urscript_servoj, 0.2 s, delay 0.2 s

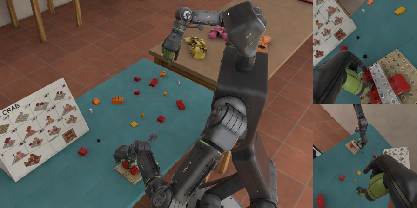R joints 53 88 -40 122 -60 73 138, 331 -289 336, 1 0 -100, 26 97 0, 25, tips 15 19 124, 15 75 125, 7 44 74, -10 40 66, -21 39 59. L joints 32 45 -67 108 23 -50 42, 427 134 27, 1 -2 -100, -90 44 -1, 20, tips 15 -23 124, 15 -71 125, 7 -45 62, -10 -43 56, -22 -42 51. Torso joints 475. Base. Camera 93 977 1164, 18 -74 -65, -96 -27 4
servoj([0.9228, 1.5409, -0.6959, 2.1324, -1.0465, 1.2801, 2.4009]) # right
rq_move(189) # right
set_thumb([0.015, 0.019, 0.124]) # right
set_index([0.015, 0.075, 0.125]) # right
set_middle([0.007, 0.044, 0.074]) # right
set_ring([-0.010, 0.040, 0.066]) # right
set_little([-0.021, 0.039, 0.059]) # right
servoj([0.5537, 0.7928, -1.1626, 1.8889, 0.4047, -0.8812, 0.7299]) # left
rq_move(203) # left
set_thumb([0.015, -0.023, 0.124]) # left
set_index([0.015, -0.071, 0.125]) # left
set_middle([0.007, -0.045, 0.062]) # left
set_ring([-0.010, -0.043, 0.056]) # left
set_little([-0.022, -0.042, 0.051]) # left
set_torso([0.475])
set_base([0.000, 0.000, 0.0000])

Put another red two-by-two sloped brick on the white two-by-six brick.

servoj([0.9191, 1.3528, -0.7177, 1.8939, -1.0487, 1.5280, 2.0334]) # right
rq_move(177) # right
set_thumb([0.015, 0.016, 0.124]) # right
set_index([0.015, 0.078, 0.125]) # right
set_ring([-0.010, 0.041, 0.066]) # right
set_little([-0.021, 0.039, 0.060]) # right
servoj([0.6202, 0.8347, -1.1263, 2.0133, 0.4967, -1.0018, 0.7219]) # left
rq_move(197) # left
set_thumb([0.015, -0.021, 0.124]) # left
set_index([0.015, -0.072, 0.125]) # left
set_middle([0.007, -0.044, 0.067]) # left
set_ring([-0.010, -0.041, 0.059]) # left
set_little([-0.022, -0.042, 0.053]) # left
set_base([0.000, 0.000, 0.0004])
